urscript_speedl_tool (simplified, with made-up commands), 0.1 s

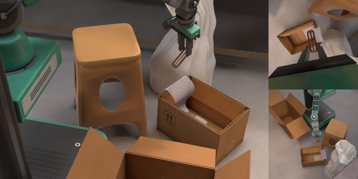R 197 927 1355, 8 97 22, -62 -12 78, 29. Camera 1385, 0 64 77, 100 0 0

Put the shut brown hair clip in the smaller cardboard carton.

speedl(in_tool([-0.036, -0.086, 0.238, 0.26, -0.39, -0.37]), a=5)
rq_move(255)
